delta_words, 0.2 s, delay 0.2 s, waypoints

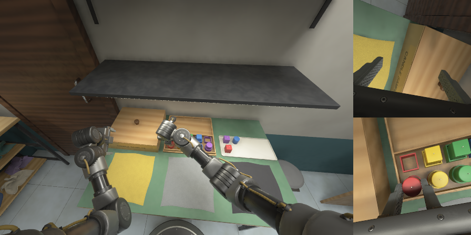R -36 649 450, 4 91 40, 100 -1 -9, 35. L -355 613 409, 0 88 48, 0 -48 88, 110. Base. Head 0 46. Camera 1515, 0 72 70, 100 0 0

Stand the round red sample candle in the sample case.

R down 7 tipaway 0 close 5 L right 1 tipaway 0 B500500500 E500500
